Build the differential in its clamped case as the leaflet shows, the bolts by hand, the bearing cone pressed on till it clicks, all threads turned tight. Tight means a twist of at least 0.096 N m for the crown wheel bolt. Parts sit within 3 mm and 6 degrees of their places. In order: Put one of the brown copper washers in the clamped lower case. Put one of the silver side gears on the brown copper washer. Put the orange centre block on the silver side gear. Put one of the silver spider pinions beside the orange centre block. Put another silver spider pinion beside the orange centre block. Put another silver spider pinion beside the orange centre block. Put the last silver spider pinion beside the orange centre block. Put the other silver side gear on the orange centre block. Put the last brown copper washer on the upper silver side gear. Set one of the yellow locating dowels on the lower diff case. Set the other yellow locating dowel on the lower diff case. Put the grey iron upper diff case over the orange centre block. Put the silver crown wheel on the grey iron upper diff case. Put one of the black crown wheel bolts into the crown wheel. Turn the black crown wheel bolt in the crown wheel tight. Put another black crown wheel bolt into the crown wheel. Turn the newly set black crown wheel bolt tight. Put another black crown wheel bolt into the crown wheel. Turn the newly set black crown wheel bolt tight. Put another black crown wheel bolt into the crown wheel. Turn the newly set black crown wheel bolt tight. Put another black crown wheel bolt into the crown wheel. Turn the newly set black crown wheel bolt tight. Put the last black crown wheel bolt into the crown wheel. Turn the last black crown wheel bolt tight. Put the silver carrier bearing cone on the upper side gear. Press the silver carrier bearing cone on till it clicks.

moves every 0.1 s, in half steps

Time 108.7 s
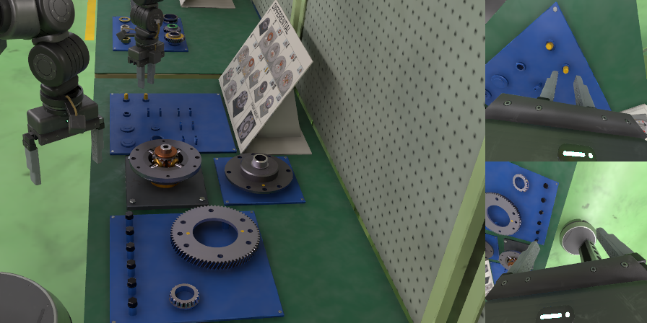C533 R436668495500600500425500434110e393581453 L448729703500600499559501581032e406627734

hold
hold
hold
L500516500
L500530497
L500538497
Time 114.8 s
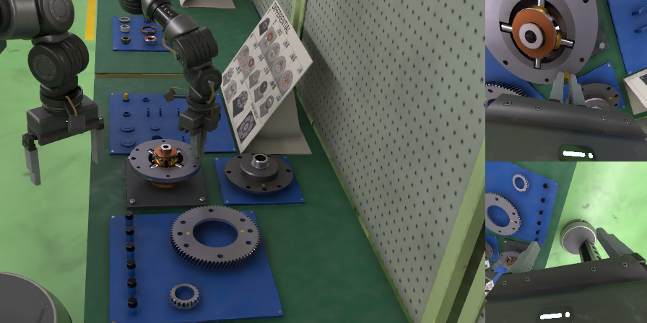C533 R436668495500600500425500434110e394581453 L492722601500600500559500581011e449630638

L500510500
hold
hold
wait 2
L500500500500500500511
hold
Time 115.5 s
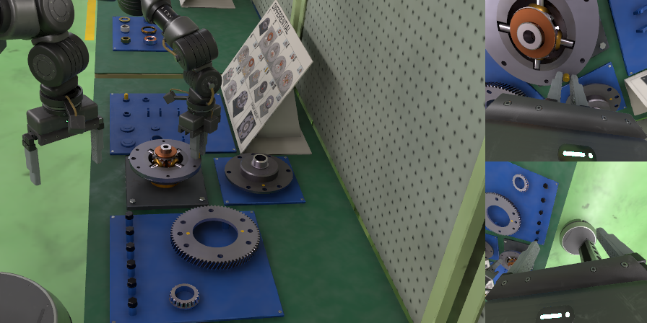C533 R436668495500600500425500434110e394581453 L492723601500600500559500581022e449631638

hold
hold
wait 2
L500476500
L497450505
L483436529
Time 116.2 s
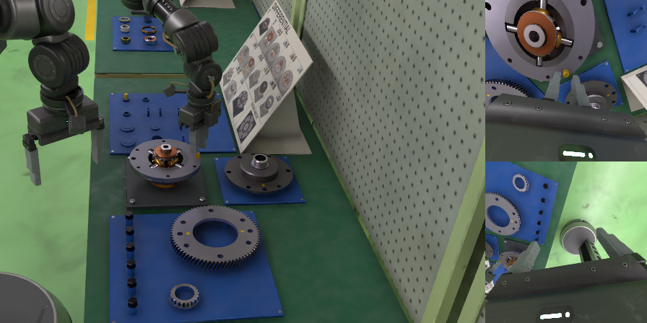C533 R436668495500600500425500434110e394581453 L492717601500600500559500581022e449628639

L464444559
L448466589e502458625
L437488610499500501503
L431500618
L430500617
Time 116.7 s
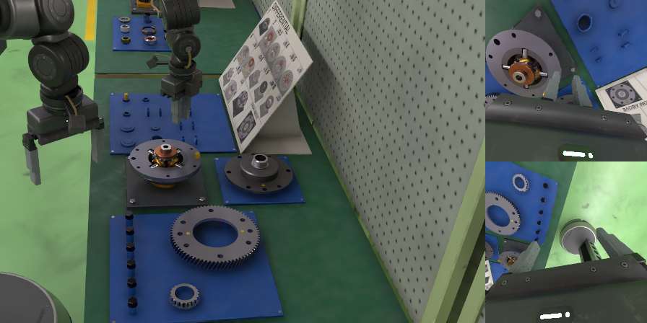C533 R436667495500600500425500434110e393582453 L478711625501600499559500581025e448620670

L428502618501500501500
L428502618
L430502617e450494615
L430502619e440492616
L431500618500500503503
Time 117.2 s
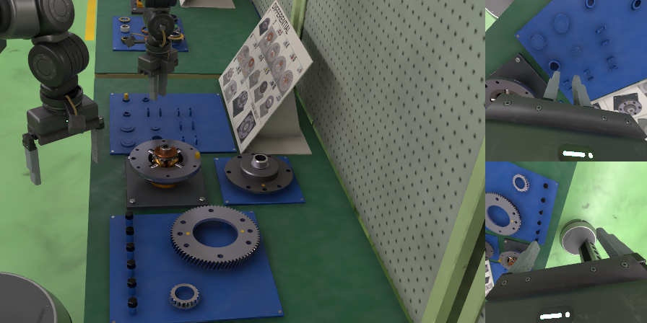C533 R436667495500600500425500434110e394581453 L460711655501600500559500581025e436618702

L430502617
L430500617
L431502615500500500503
L431508615
L435520610e397512579
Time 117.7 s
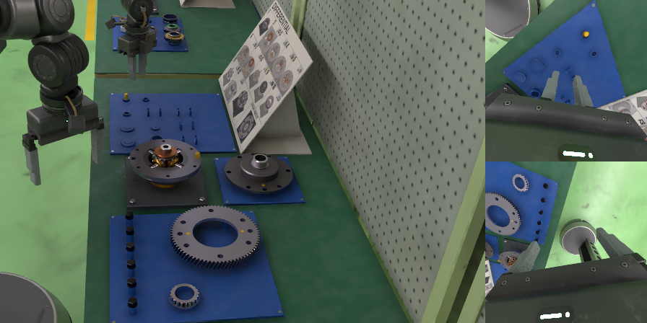C533 R436668495500600500425500434110e394581453 L442713685501600499559500581029e412621729

L442548597
L453574577
L469578552
L483562532
L492534515
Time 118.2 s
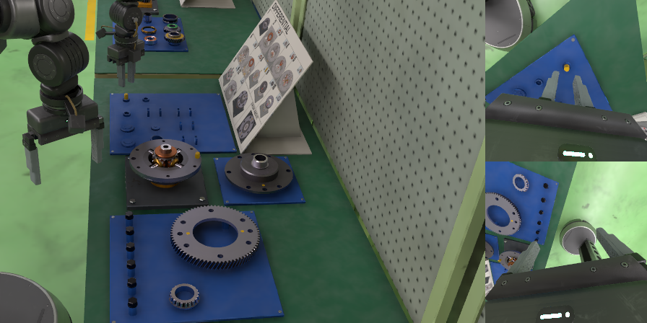C533 R436667495500600500425500434110e393581453 L433729700500600500559500581029e397628739

hold
L499500499
hold
hold
hold
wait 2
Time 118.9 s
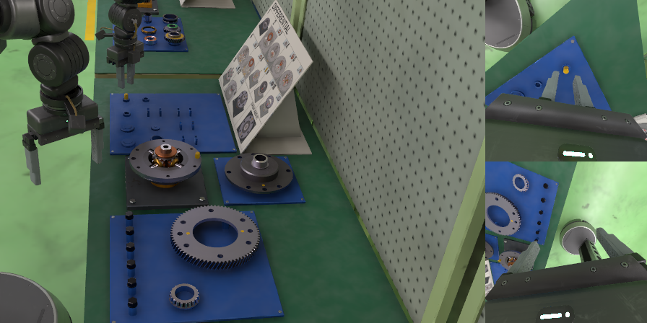C533 R436668495500600500425500434110e394581453 L433729700500600500559500581029e397629739

L501500499
hold
L501500499
hold
hold
L500522500
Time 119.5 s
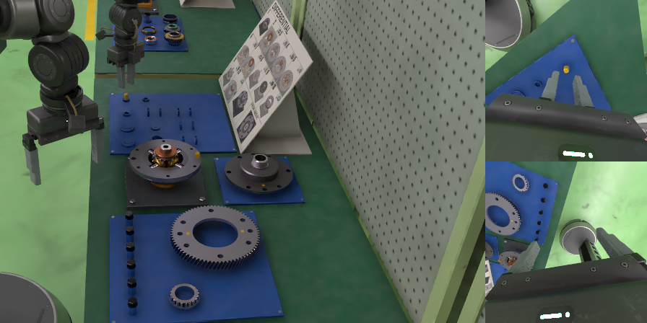C533 R436668495500600500425500434110e394581453 L433729700500600500559500581029e397629739

L500546500
L499550501
L500536500
L500518500
hold
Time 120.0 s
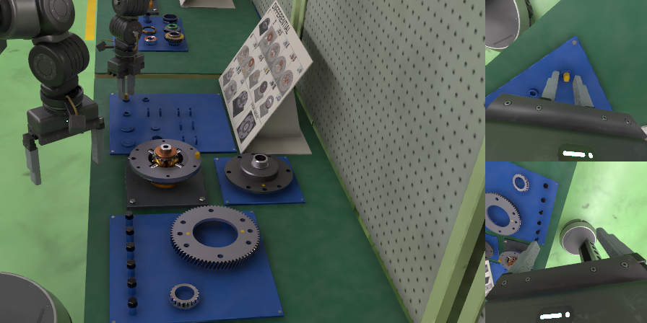C533 R436668495500600500425500434110e394581453 L433738700500600500559500581029e400633737

hold
hold
L500500500500500500479
hold
hold
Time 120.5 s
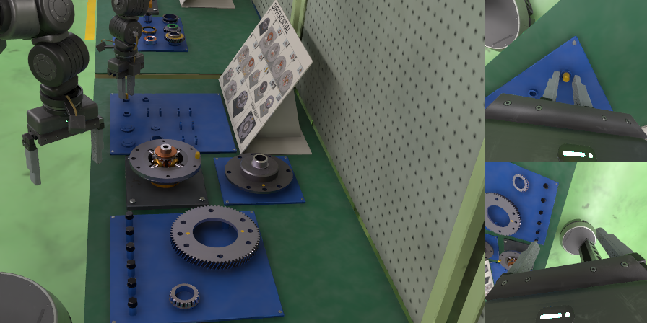C533 R436668495500600500425500434110e394581453 L433738700500600500559500581019e400633737

hold
hold
hold
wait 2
L500478500
L500452500
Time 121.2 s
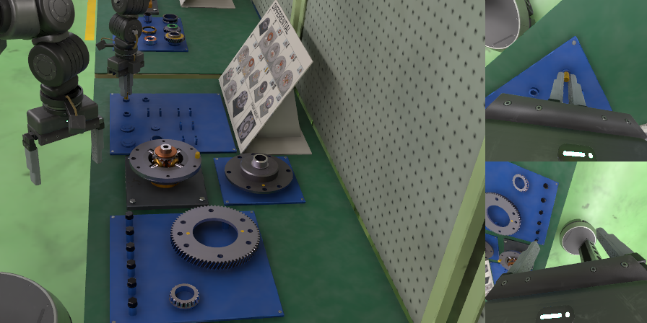C533 R436668495500600500425500434110e394581453 L433736700500600500559500581011e399633738

L501420499e485462511
L500398497e480452510
L502384487
L505388469
L512428430
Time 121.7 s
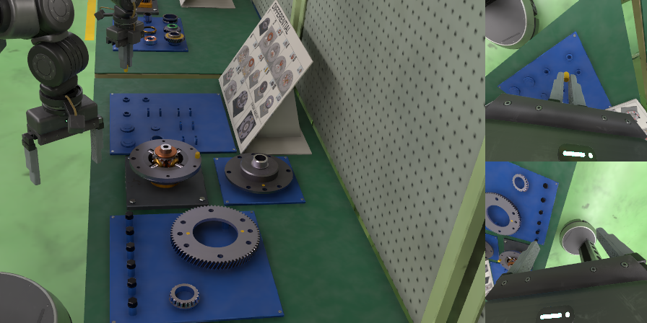C533 R436667495500600500425500434110e394581453 L434710696501600499559500581011e395622740

L520468391
L524496371e619478417
L526500367e615482410
L523500367e610472396
L521500368e603470384
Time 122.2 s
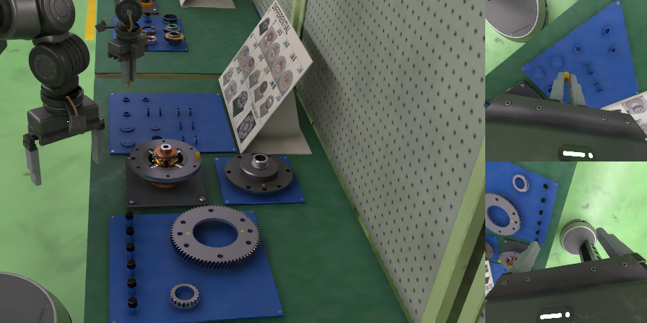C533 R436668495500600500425500434110e394581453 L440708663500600500559500581011e422616720

L521500371e592478378
L523498370
L524498368
L523500370
L523500370e547500372
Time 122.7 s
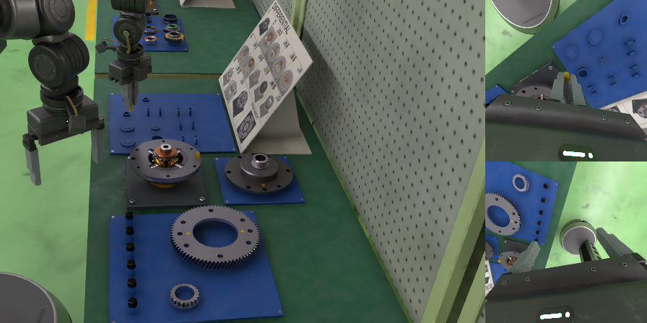C533 R436668495500600500425500434110e394581453 L446708630500600500559500581011e442614688

L523500372e535498372
L522498375
L520500385
L517500405
L514502423
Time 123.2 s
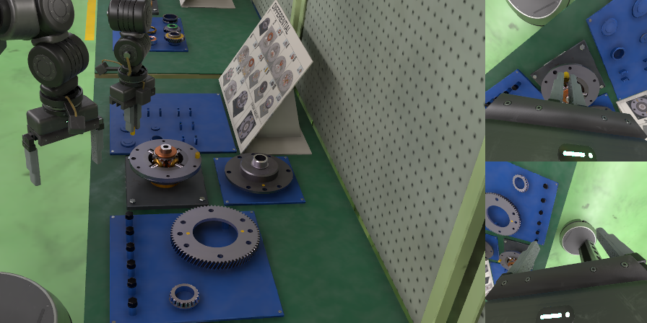C533 R436668495500600500425500434110e393581453 L451708601500600500559500581011e449615659

L510512442
L508526461
L504540480
L500548494e501532483
L500542503e500526492
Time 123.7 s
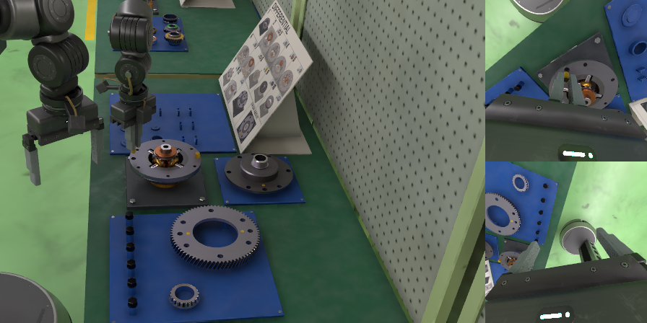C533 R436668495500600500425500434110e393582453 L452717594500600500559500581011e449621649

L501528501
L500514500
hold
hold
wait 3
L500500503
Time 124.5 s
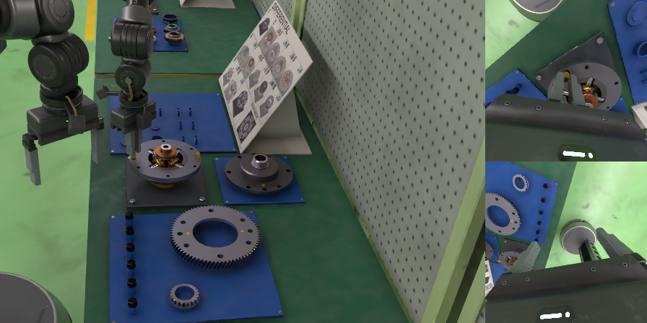C533 R436668495500600500425500434110e393581453 L453720594500600500559500581011e450623648

L500506503
L499514501
L500516500
L500516500
hold
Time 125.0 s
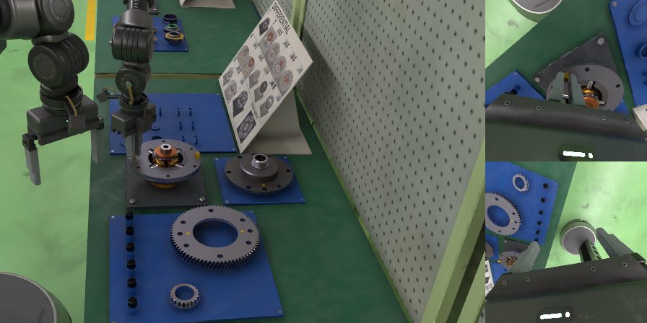C533 R436668495500600500425500434110e393581453 L453723594500600500559500581011e450626648

hold
hold
L500500500500500500511
hold
hold
hold
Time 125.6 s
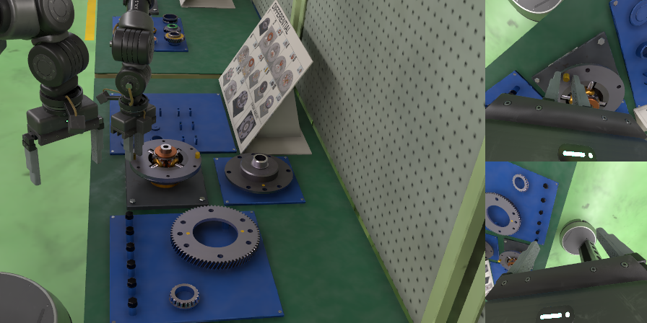C533 R436668495500600500425500434110e393581453 L453723594500600500559500581022e450626648

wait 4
L500486500
L500470500
L500452500
L499446501
L500450500
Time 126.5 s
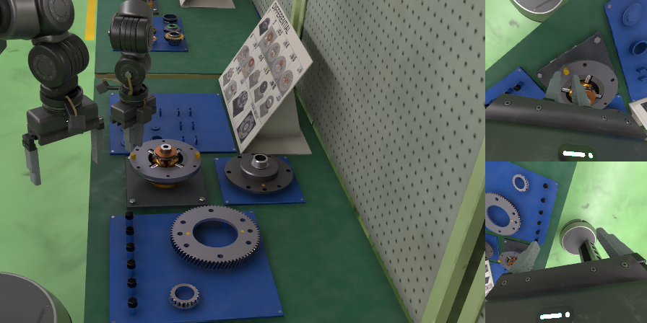C533 R436668495500600500425500434110e393581453 L453715594500600500559500581022e450620650

L500462500
L500478500
hold
hold
hold
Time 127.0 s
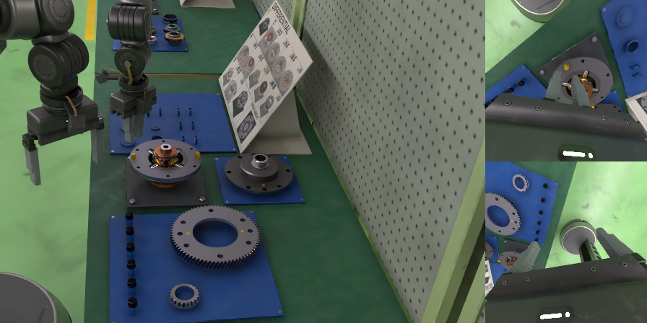C533 R436668495500600500425500434110e393581453 L453710594500600500559500581022e449617650

B505500496
B517500485
B532499468
R509504498 L509504498 B544498453
Le499492496 B546497450
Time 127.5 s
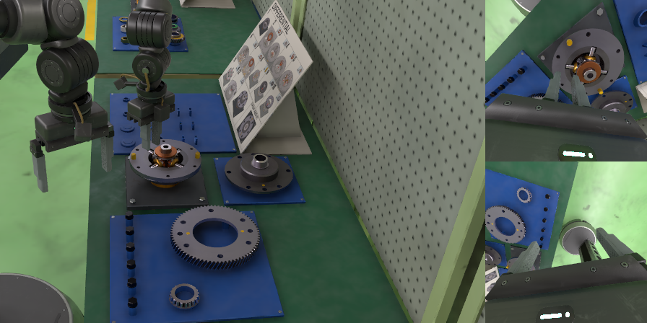C533 R443667487500600500420500440110e397581449 L467710584500600499565500576022e465617642

B540498457
B526498471
hold
R488492511 L488494511
hold
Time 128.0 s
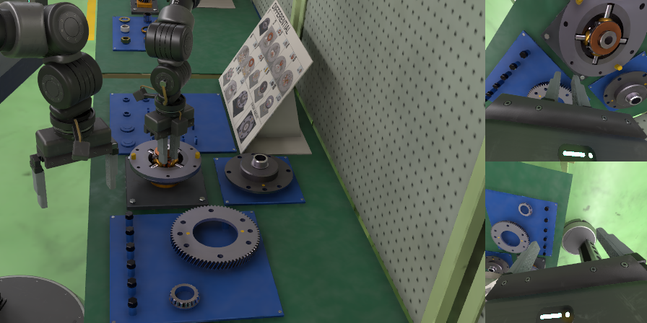C533 R443667479500600500416500446110e396582444 L475709574500600500570500571022e480616629

hold
hold
L507504496
hold
hold
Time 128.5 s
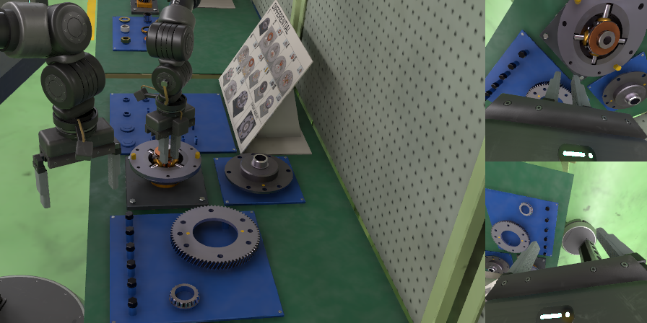C533 R445668479500600500416500446110e396581444 L476710574500600500570500572022e480616630

hold
hold
L528502513500508500504 B500500500
L555502528500518500512
L584502548500530500500
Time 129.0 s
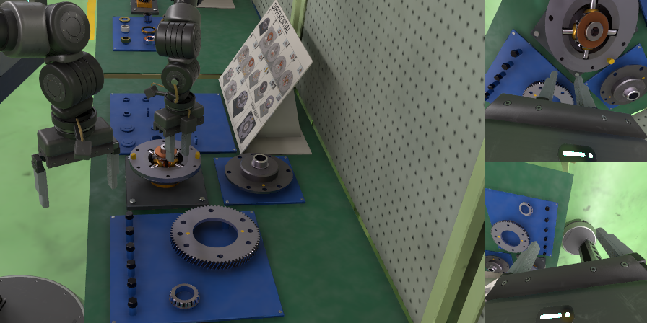C533 R445668479500600500416500446110e396581444 L482710578500600500576500565034e480615633

L602504559500538500507
L613504566500540500500e503490543
L617506567500542500508e501490528
L617504564500542500500e501494516
L617506564499542499508e501506501
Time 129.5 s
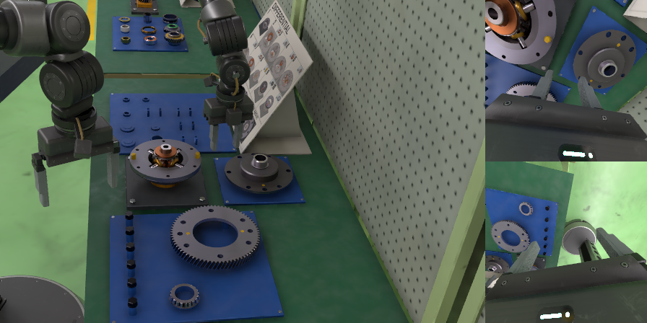C533 R444668479500600500416500446110e396581444 L511711595499600500594501534056e481614641

L614514561500544497500e503528495
L604526560500542497503e504548483
L582536547500534497500e503558476
L555536531501524499500e500554470
L525524513501514499500e501532480
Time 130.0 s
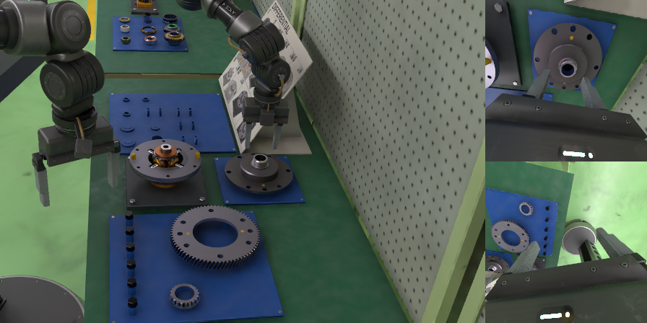C533 R445668479500600500416500446110e396581444 L533718607499600500600501505060e482624637

L507510502
hold
hold
hold
hold
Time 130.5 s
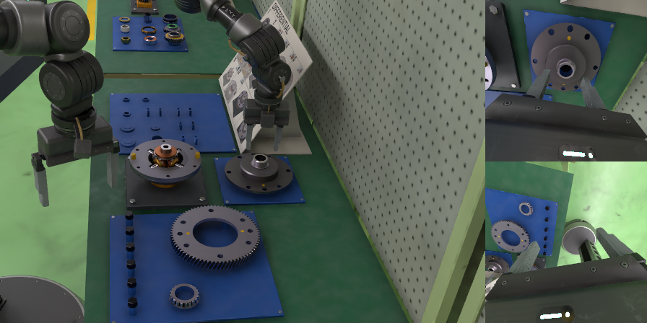C533 R444668479500600500416500446110e396581444 L533719607500600500600500504060e482626636

hold
hold
hold
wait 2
L500502503
hold
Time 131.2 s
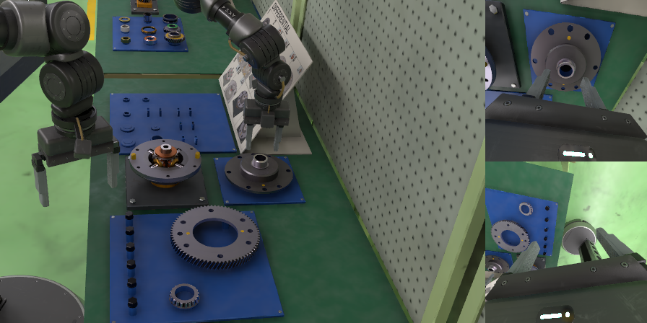C533 R444668479500600500416500446110e396581444 L533719607500600500600500504060e482626636

hold
hold
L499516501
L499534499
L499544499
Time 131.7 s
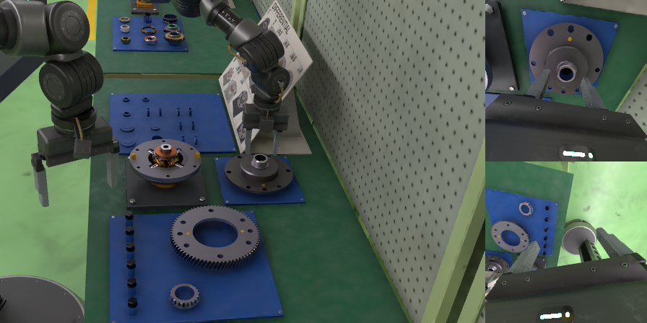C533 R444668479500600500416500446110e396581444 L532723607500600500600500504060e482629635

L500542500
L501534501
L500524500
L500512500
hold
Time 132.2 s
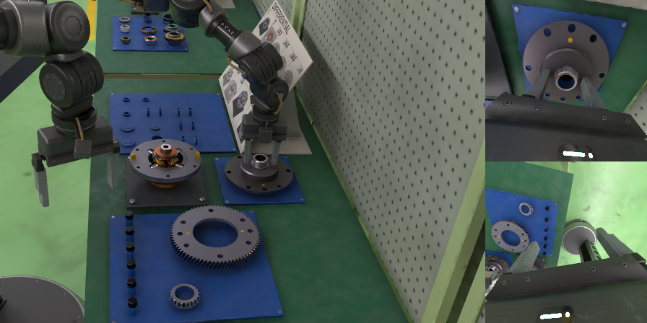C533 R444668479500600500416500446110e396581444 L533730607500600500600500504060e481635633

hold
L500498500500500500460
L500498500500500500460
L500500500500500500460
L499500501500500500460
L500500500500500500461
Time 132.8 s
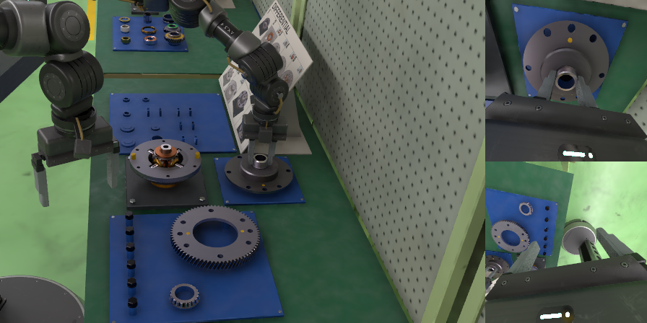C533 R444668479500600500416500446110e396581444 L533730607500600500600500504039e481635633

hold
hold
hold
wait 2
L500478500
L500452500
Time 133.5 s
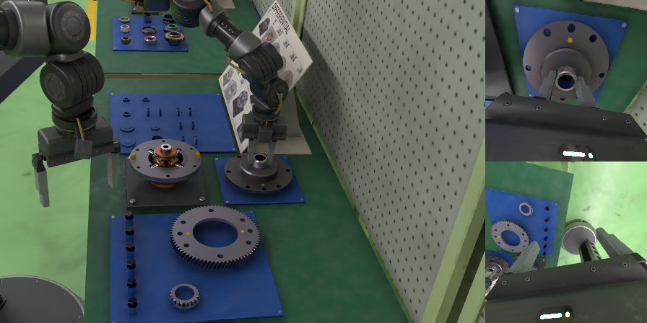C533 R445668479500600500416500446110e396581444 L532729607500600500600500504039e481634634

L503408500
L496378498499502499500
L469370495499520499500
L440392490499542499500
L416434487500562500500
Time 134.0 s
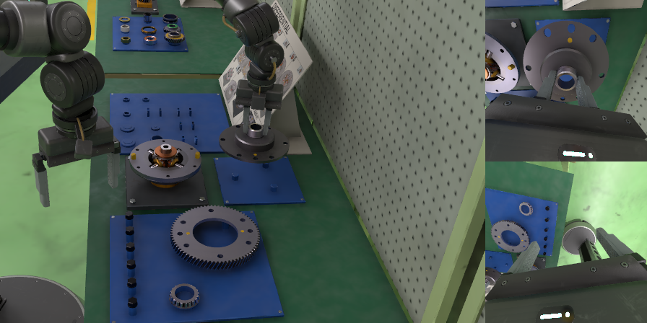C533 R445668479500600500416500446110e396581444 L525705606501600500599499485039e481615643

L400472485499574501500
L390490483499578501500
L389490481499580501500
L388488483500580500500
L389488481500580500500
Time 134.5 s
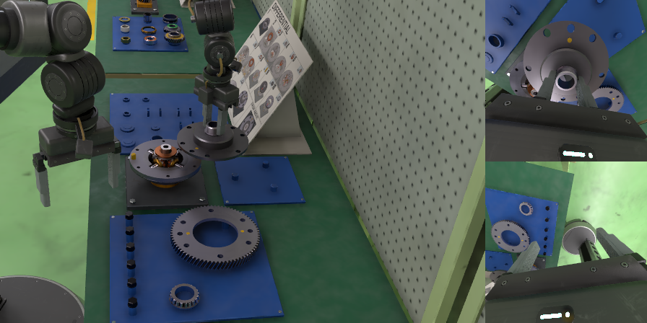C533 R445668479500600500416500446110e396581444 L498704602501600500565499424039e480607654

L393488483501576501500
L402490483500570503500
L416492487499560501500
L431494489500550500500e497488481
L447500491500538500500e498494480
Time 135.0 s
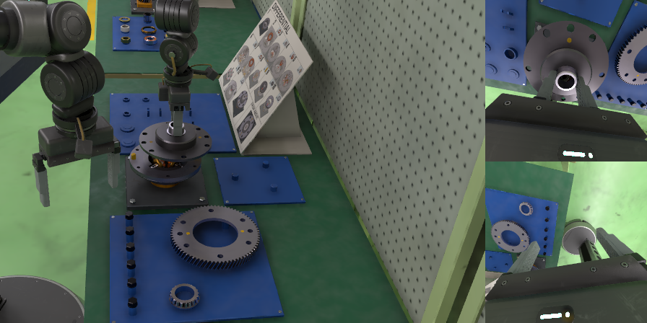C533 R445668479500600500416500446110e396581444 L477704599501600500515500401039e479604652

L458510492501530501500e502508482
L475516496501518501500e504514486
L489514499500506500500e502514490
L499508501e500504497
L499502501e500504500
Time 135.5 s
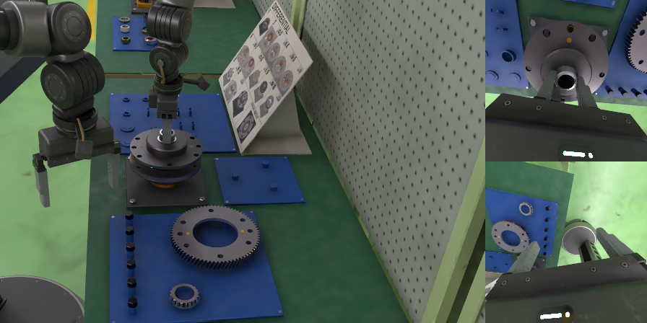C533 R445668479500600500416500446110e396581444 L473710598500600500504500400039e480607649

L497498500e499500496
L497498500e499502496
Le499498499
hold
hold
hold
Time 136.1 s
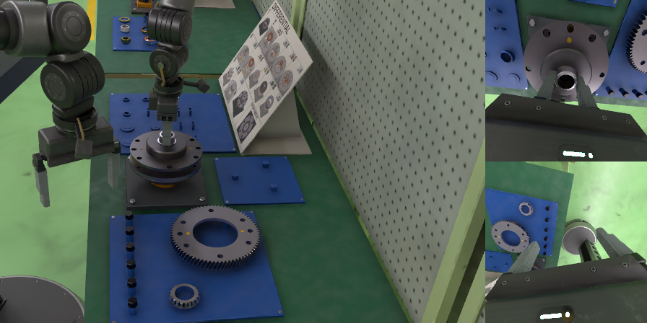C533 R445668479500600500416500446110e396581444 L473711598500600500504500400039e480608648

hold
hold
hold
L497488500
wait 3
L499492499500502500500
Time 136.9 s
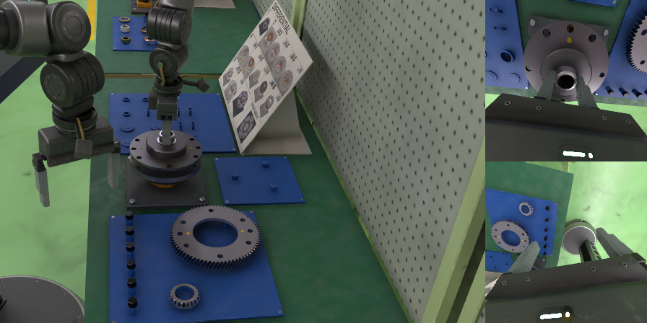C533 R445668479500600500416500446110e396581444 L472711598500600500505500400039e480608649

L497492497500504500500
L496496498
L497500500
hold
hold
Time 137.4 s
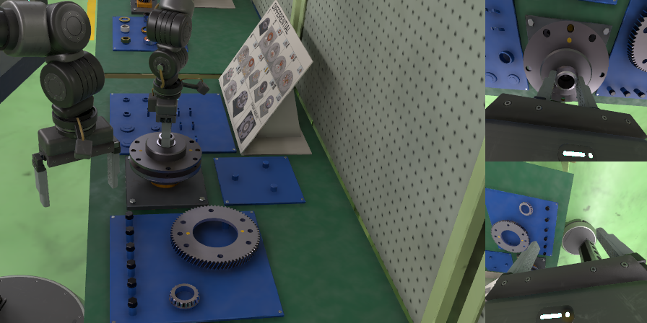C533 R445668479500600500416500446110e396581444 L472712598500600500503500400039e481609648

hold
L497492500
L497492500500502500500
L497494500
L499496501
L499498501
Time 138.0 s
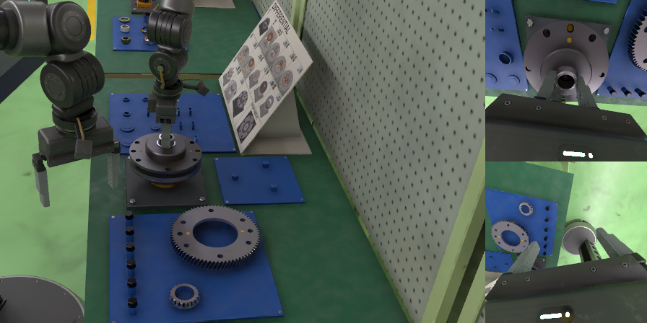C533 R445668479500600500416500446110e396581444 L472713598500600500502500400039e481610648

L499498501e499502496
Le499498499
L497492500e499498499
Le499494501
Le499492501
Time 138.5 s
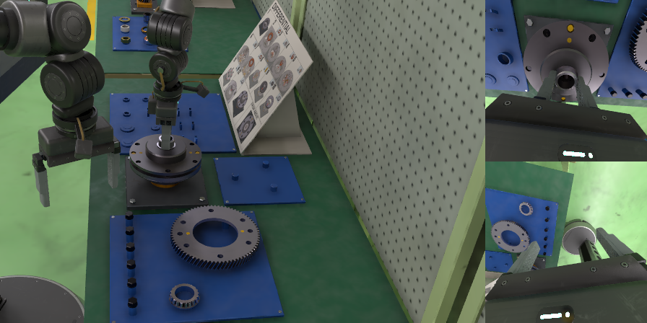C533 R445668479500600500416500446110e396581444 L472714598500600500502500400039e481611648

hold
hold
hold
L499492499500498500500
L499496499
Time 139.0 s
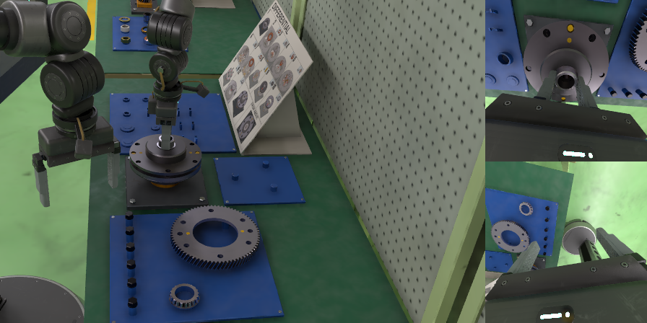C533 R445668479500600500416500446110e396581444 L472714598500600500502500400039e481611648

L497498500e500500500
L499500501e500502500
L499500501e500502500
Le499498496
hold
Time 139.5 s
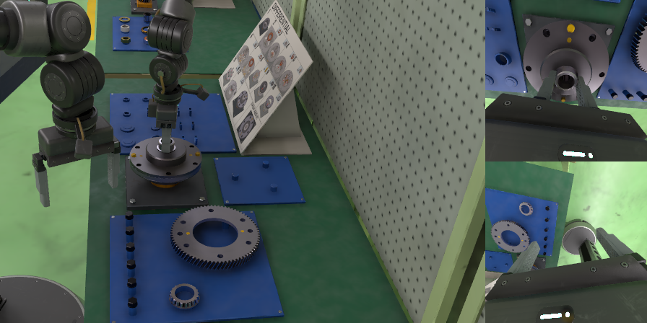C533 R445668479500600500416500446110e396581444 L472716598500600500503500400039e481612648

L497492500
hold
hold
L500500500500500500513
hold
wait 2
